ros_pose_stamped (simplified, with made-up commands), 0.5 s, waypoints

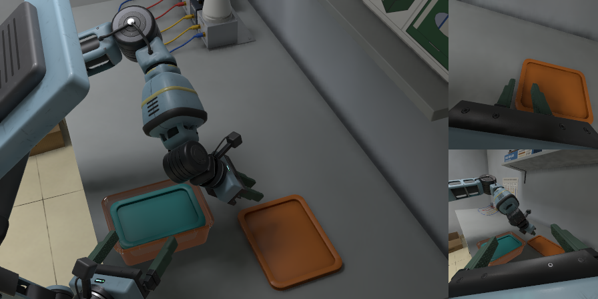R 426 -138 1065, 40 91 -7, 87 -36 32, 110. L 633 141 876, 68 25 -69, 35 -94 0, 33. Camera 558 -712 1842, 1 71 -70, 100 -1 0
right_pose: {position: {x: 0.4255, y: -0.1384, z: 1.0650}, orientation: {x: -0.538, y: -0.495, z: -0.625, w: 0.273}}
right_gripper: {position: 0.1100}
left_pose: {position: {x: 0.6325, y: 0.1412, z: 0.8762}, orientation: {x: -0.905, y: -0.163, z: -0.387, w: 0.068}}
left_gripper: {position: 0.0335}

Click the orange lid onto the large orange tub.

right_pose: {position: {x: 0.4254, y: -0.1382, z: 1.0650}, orientation: {x: -0.538, y: -0.495, z: -0.625, w: 0.274}}
left_pose: {position: {x: 0.6455, y: 0.1443, z: 0.8678}, orientation: {x: -0.905, y: -0.162, z: -0.388, w: 0.066}}
